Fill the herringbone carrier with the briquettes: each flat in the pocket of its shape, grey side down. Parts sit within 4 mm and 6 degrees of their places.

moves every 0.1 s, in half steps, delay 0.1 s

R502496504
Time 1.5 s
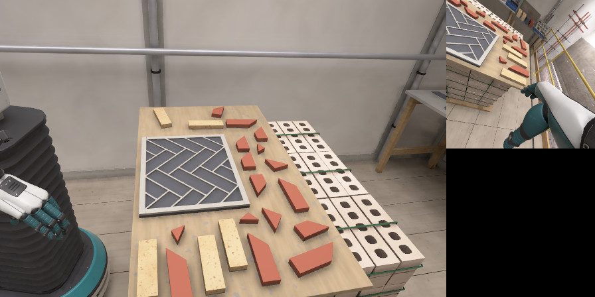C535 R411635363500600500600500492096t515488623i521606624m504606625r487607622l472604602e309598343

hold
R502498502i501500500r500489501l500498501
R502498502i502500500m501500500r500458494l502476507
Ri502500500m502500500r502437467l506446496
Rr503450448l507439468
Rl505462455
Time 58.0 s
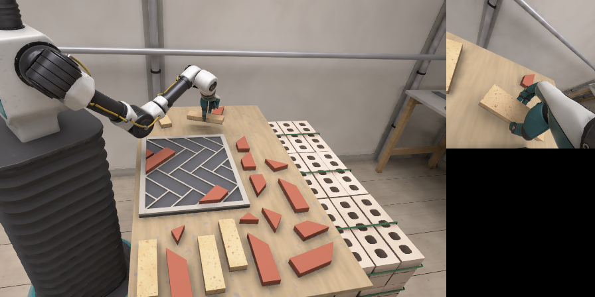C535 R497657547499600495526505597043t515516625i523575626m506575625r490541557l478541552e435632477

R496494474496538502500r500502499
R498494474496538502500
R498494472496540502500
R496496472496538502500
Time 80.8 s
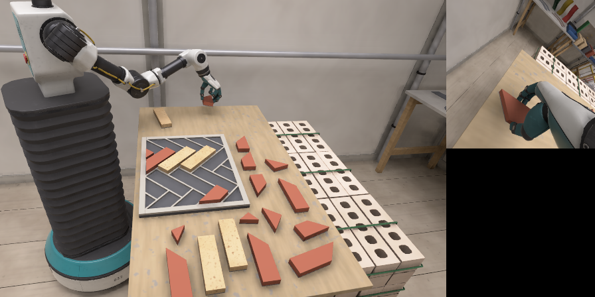C535 R498657592480598497597520516043t515517624i523575625m506575625r490543556l478542551e419626548

B493494506
B491491508
B488489510
B485486512
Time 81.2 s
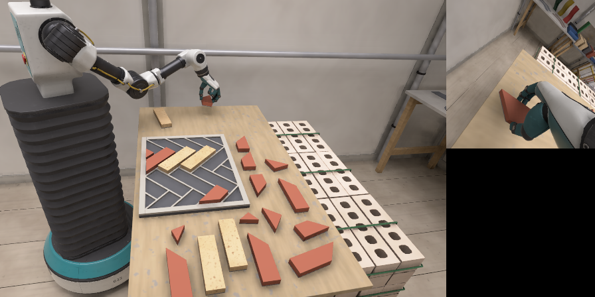C535 R496657591481598496597520517043t515517624i523575625m506575625r490543556l478542551e418626545

B483484514
B481482517
B478479519
B475476521
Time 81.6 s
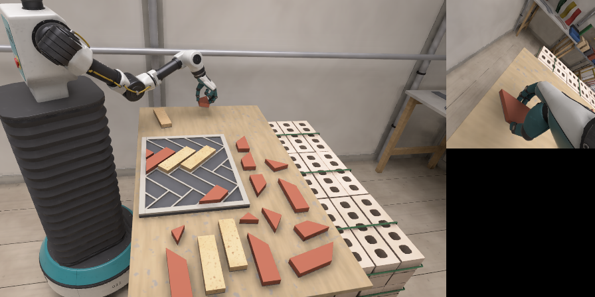C535 R492657587481598496596520521043t515517624i523575625m506575625r490543556l478542551e415626539

B473475522
B471473524
B469471526
B468469528
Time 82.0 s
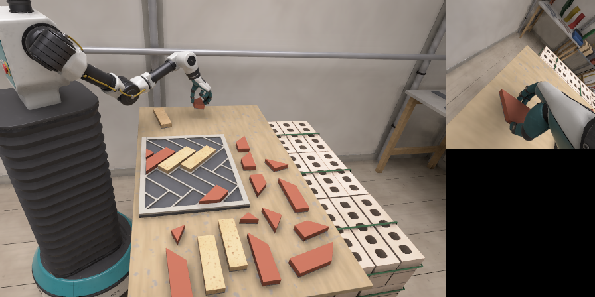C535 R484657580481598494594520528043t515517624i523575625m506575625r490543556l478542551e411626524

B466467529
B465466530
B463464532
B462463533
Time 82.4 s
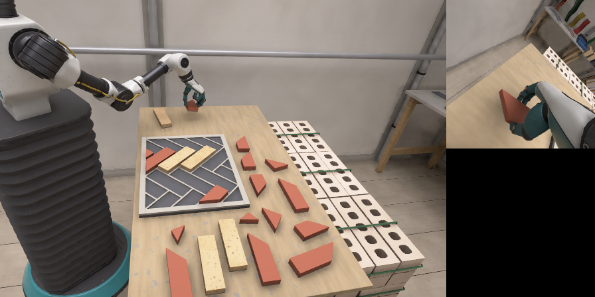C535 R476657572482598493591520536043t515517624i523575625m506575625r490543556l478542551e408626509

B460462534
B460462534
B460461534
B459460535
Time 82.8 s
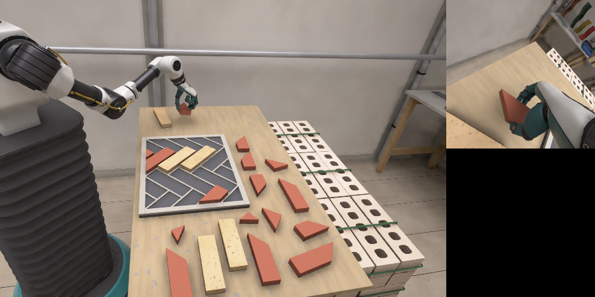C535 R469657563482598491588520544043t515517624i523575625m506575625r490543556l478542551e407626496

B458459536
B458459536
B458459536
B459460536
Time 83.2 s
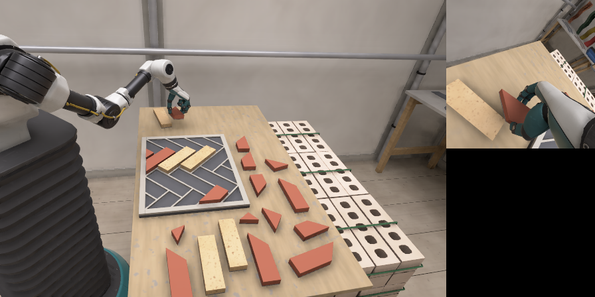C535 R461657549484598489582520554043t515517624i523575625m506575625r490543556l478542551e407626474

B459460536
B459460536
Rt502534490 B459461534
R496492496 B459462533
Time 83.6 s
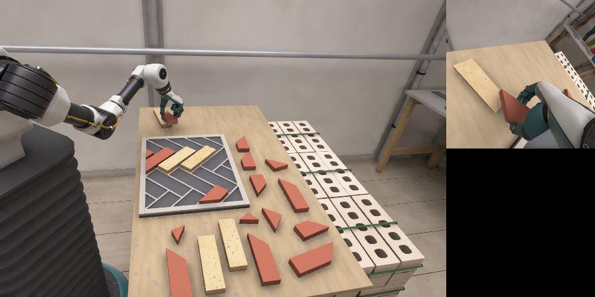C535 R454657537485598487576520563043t515517624i523575625m506575625r490543556l478542551e409626455

B461463532
B463464532
B465465531
B466467530
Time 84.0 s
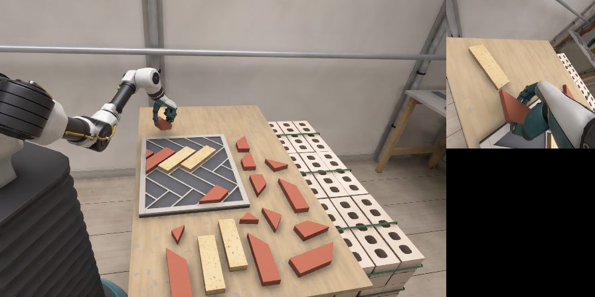C535 R450657524486598486569520569043t514517624i523575625m506575625r490543556l478542551e413626440

B467468527
B468471525
B471472525
B473473524
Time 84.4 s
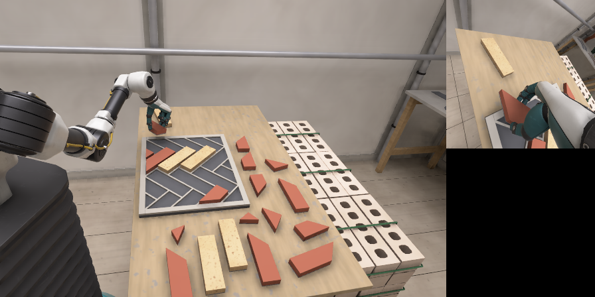C535 R447657514487598485564519574043t514517624i523575625m506575625r490543556l478542551e416626430

B475475522
B477479520
B480482517
B482484515
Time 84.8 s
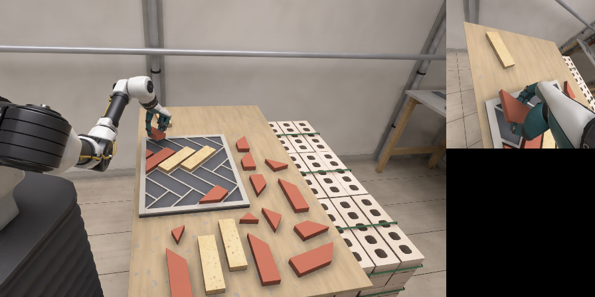C535 R446657505488598484558520579043t514517624i523575625m506575625r490543556l478542551e420625417

B484485513
B487487511
B490490509
B493493507
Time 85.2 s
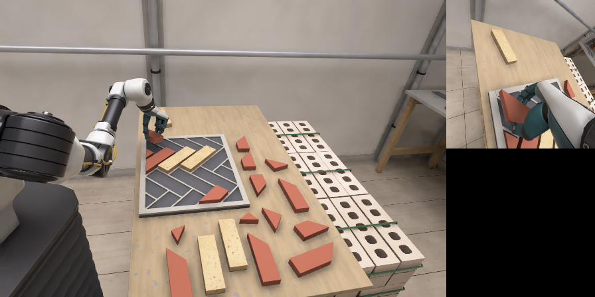C535 R446657500489598484556520581043t514517624i523575625m506575625r490543556l478542551e423626412

B495496504
hold
hold
hold
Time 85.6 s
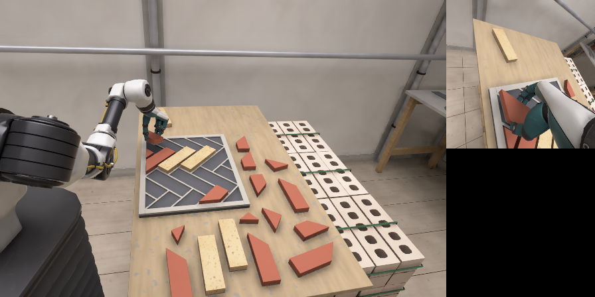C535 R445657498489598484555520581043t514517624i523575625m506575625r490543556l478542551e423625411

hold
hold
hold
R502508496
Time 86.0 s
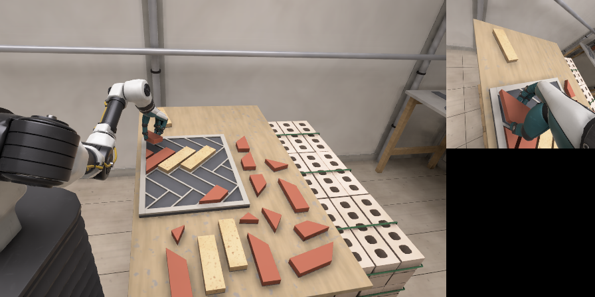C535 R445657499489598484555520581043t514517624i523575625m506575625r490543556l478542551e423625411

R506520494500500498500
R508528495
R504526496
R500518498
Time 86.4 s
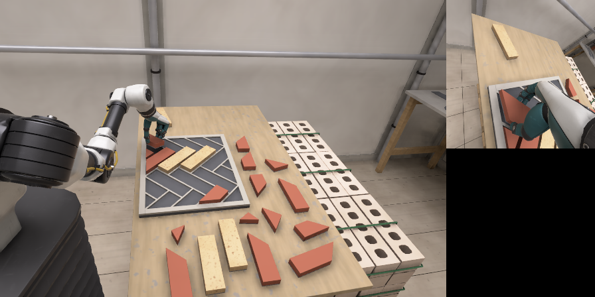C535 R447662498490598484555519581043t514517624i523575625m506575625r490543556l478542551e424627409

R498512500
hold
hold
hold
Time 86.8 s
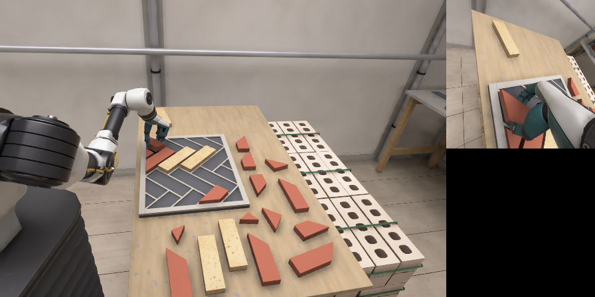C535 R447664498490598484555519581043t514517624i523575625m506575625r490543556l478542551e424628409

Rt504534490i498481496
hold
R498498500
hold
hold
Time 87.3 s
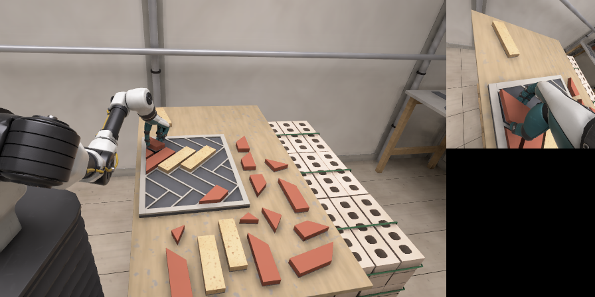C535 R447665498490598484555519581043t515517624i523575625m506575625r490543556l478542551e424628409

hold
R498496500502498500500
R498496500502498502500
R498500500502498502500
R498504500
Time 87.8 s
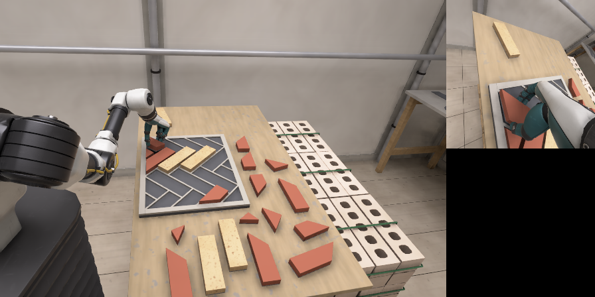C535 R447665498489598485554519582043t515517624i523575625m506575625r490543556l478542551e424628409

R498506500
R500506500
R500504498
R498502498
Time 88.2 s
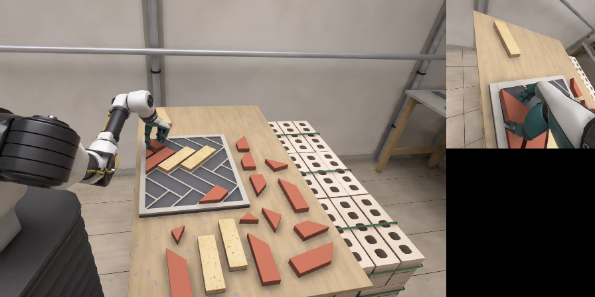C535 R447667498489598485554519582043t515517624i523575626m506575625r490543556l478542551e424629408

R498500500
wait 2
Rt501518497i499490498m500491498
R498494500t500501500i500499500m500499500
R498482500t500498500i500502500m500502500
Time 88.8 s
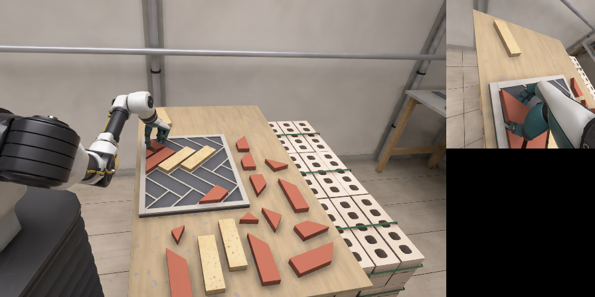C535 R447667498489598485554519582044t514516624i523575626m506575626r490543556l478542551e424629408

R500468498500502500500t500497500i500504500m500504500
R517456491500506500500t500491500i500510500m500510500r500499502l500499501
R540456481500514498500t500486500i500515500m500515500r500496503l501497503
R567466469500522498500t501490500i500511500m500511500r500498506l500499504
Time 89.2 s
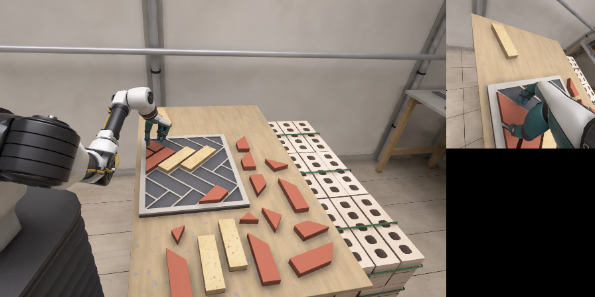C535 R450660497488598485556519581059t514509625i523583626m506583626r490542557l478541551e426629409

R583478460502528498500r500499504l500499503
R596488453502532498500i501501500r500500503l500501504
R598494449502534498500r500500502l501499504
R598498447500536498500t500501500r500500502l501499504
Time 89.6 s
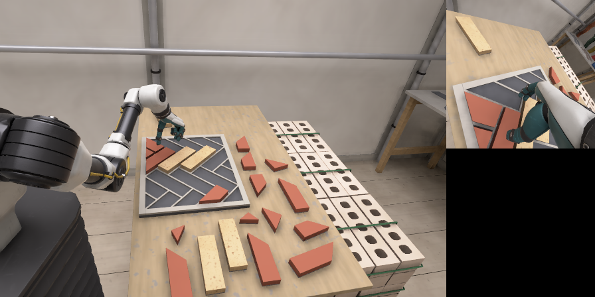C535 R468657488487599490572517567075t515501625i524591626m506591626r490540562l478540556e437633404

R596498445500536496500r500500502
R597498443500536496500r500500502
R593498441500536496500r500500502
R593496439500536496500r500500502
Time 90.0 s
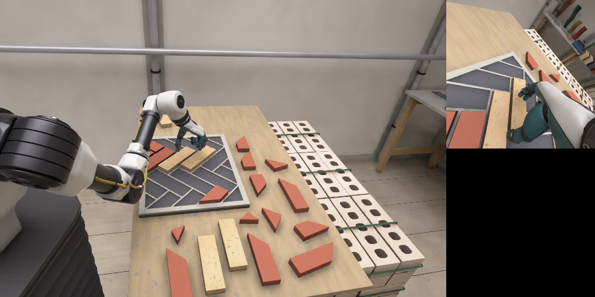C535 R489657477487599494588515546074t515502625i524591626m506591626r490540564l479539559e450637398

R593496437500536496500
R589496435500536496500
R587498432500536496500
R585498432500536496500
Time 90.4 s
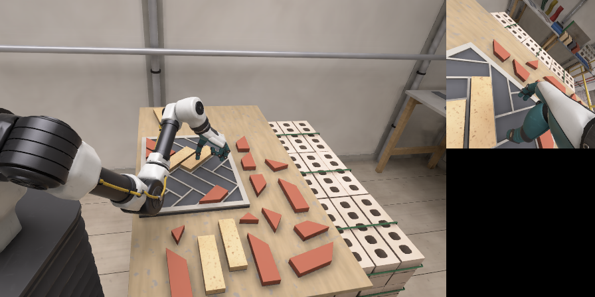C535 R509657464488599498597512521074t515502625i524591626m506591626r490540566l479539559e465638389

R588496428500538496500
R584496428498538496500
R582496424498538496500
R578496424498538496500
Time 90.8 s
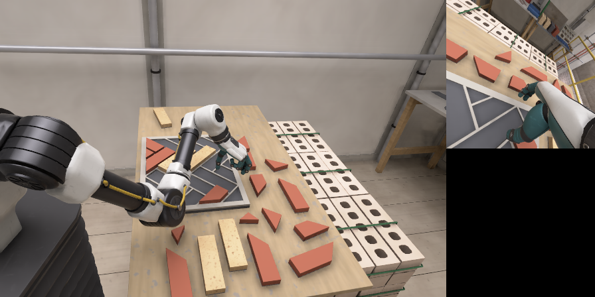C535 R528657449490600501599510494074t515502625i524591626m506591626r490540566l479539559e480635378

R578496422498538496500
R574498419498538498500
R574498417498538498500
R570496417498538496500
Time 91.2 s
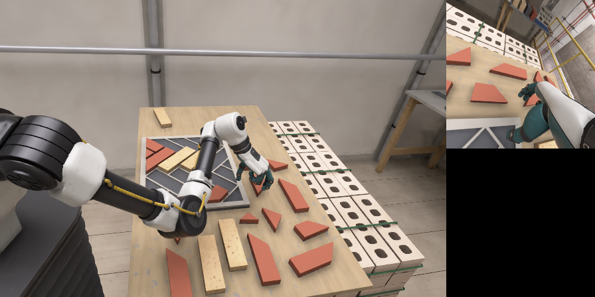C535 R545657432493600503594508466074t515502625i524591626m506591626r490540566l479539559e493628366

R569496415498538496500
R567496411498540496500
R565496411496540498500
R561496408496538498500
